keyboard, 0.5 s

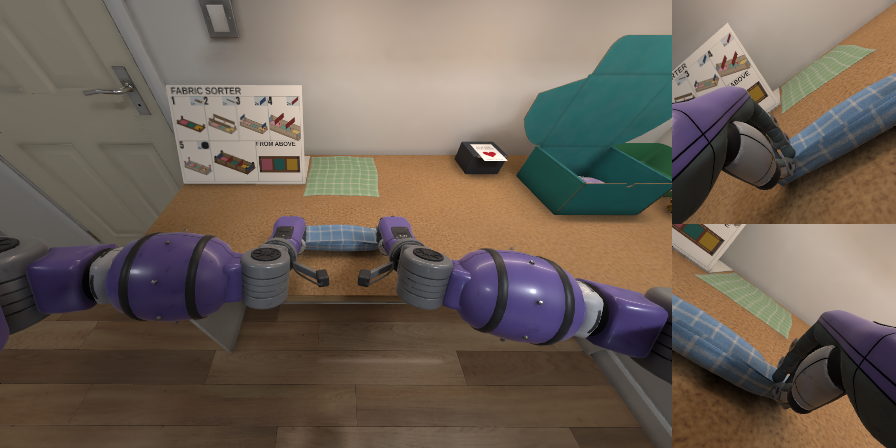R 112 424 343, 1 92 39, 1 -39 92, 0, tips 16 44 123, 21 58 125, 4 58 125, -12 53 122. L -86 424 344, 0 92 39, -1 39 -92, 0, tips 16 -45 122, 21 -59 125, 4 -58 125, -12 -54 122. Base. Head 0 46. Camera 464, 0 72 70, 100 0 0

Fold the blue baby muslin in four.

R> f16 s28 i2 L> f16 s28 i2
